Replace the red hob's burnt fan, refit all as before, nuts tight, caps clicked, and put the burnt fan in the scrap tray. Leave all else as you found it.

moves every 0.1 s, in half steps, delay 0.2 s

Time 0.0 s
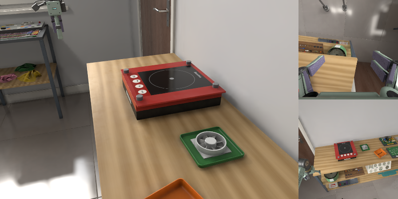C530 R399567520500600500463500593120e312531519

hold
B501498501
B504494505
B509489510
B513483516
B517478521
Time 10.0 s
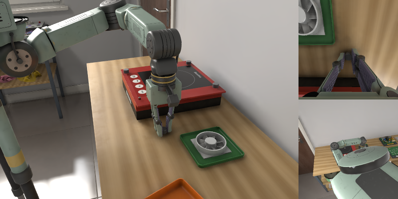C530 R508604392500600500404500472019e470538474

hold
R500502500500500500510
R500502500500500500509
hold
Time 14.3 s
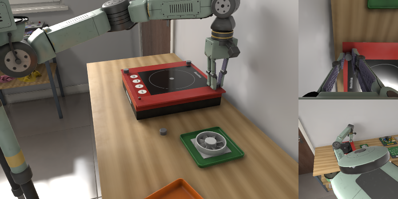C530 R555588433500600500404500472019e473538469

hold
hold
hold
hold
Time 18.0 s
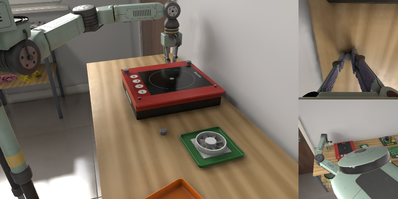C530 R524605519500600500404500472019e434548508

hold
R500496500500500500505
R500476498
R504452490
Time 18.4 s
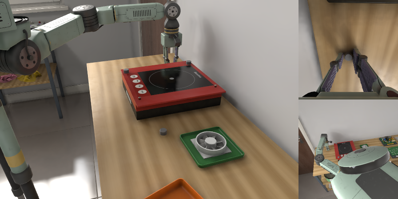C530 R524605519500600500404500472028e434548508

R517432466
R530424441
R540428421
R543436415
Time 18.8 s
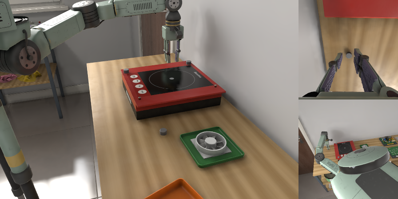C530 R526595515500600500404500472033e435544507

R545450409
R545466409
R536492427
R526512447
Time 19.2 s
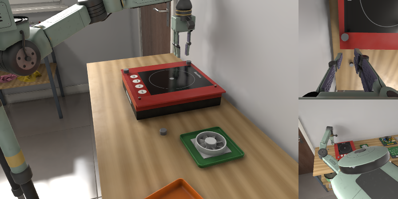C530 R535583497500600500404500472033e445537500

R513516474
hold
hold
hold
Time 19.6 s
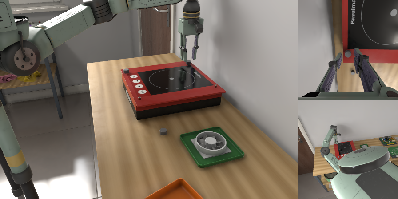C530 R540584487500600500404500472033e451536495

hold
R500514498
R502524498498500500497
R502524500
R500516500
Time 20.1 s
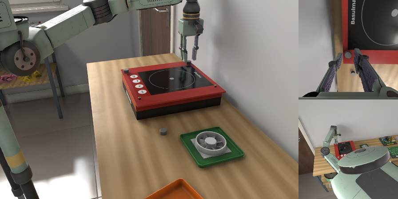C530 R540585487500600500404500472033e451537496

hold
hold
hold
R500500500500500500480
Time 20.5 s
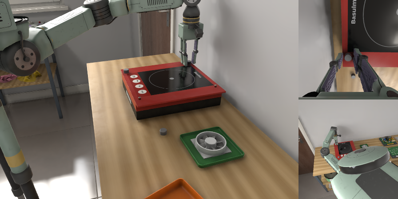C530 R540588487500600499404500472030e451539496

hold
hold
hold
R500500500
hold
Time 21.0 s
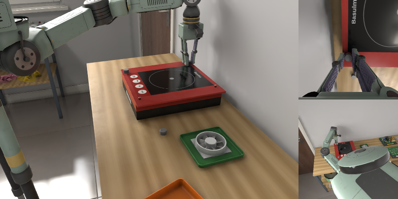C530 R540588487500600499404500472020e451539496

hold
hold
hold
hold
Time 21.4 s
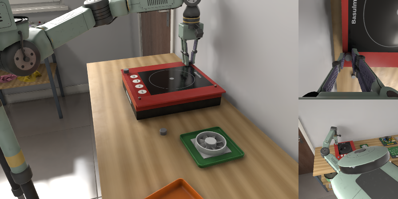C530 R540588487500600499404500472019e451539496

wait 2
R500490500
R500470500
R487462518
R467478545
R450504571
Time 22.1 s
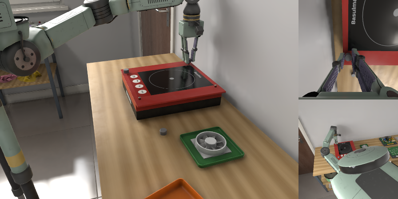C530 R540585487500600499404500472019e451538496

R444516582
R446528578500500500500
R448536574
R446544574
